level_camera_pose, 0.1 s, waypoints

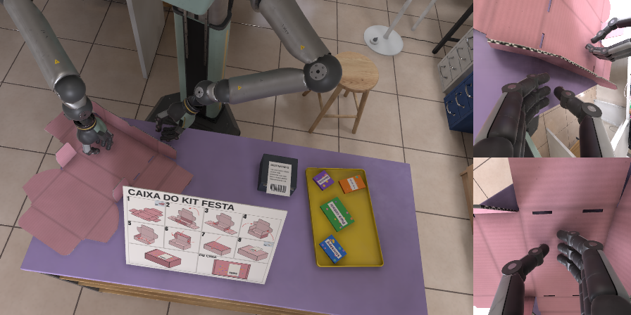R -361 1052 541, 0 100 -1, 47 1 88, 13, tips 0 -14 146, 23 17 150, 0 17 149, -23 15 149. L -153 1031 606, -63 76 -17, -77 -57 30, 4, tips 0 12 145, 23 -13 148, 0 -10 147, -23 -10 147. Base. Camera 1899, 9 89 44, 99 -10 0
R410763385500600499547501588013t500500500i500500500m500500500r500500500 L462758401437576483423443530004t500500500i500500500m500500500r500500500 B500500500

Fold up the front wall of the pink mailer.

R412763390500600500546500589007t500502499i500495498m500495498r500496498 L468759398439578487422445530005t500499499i500502499
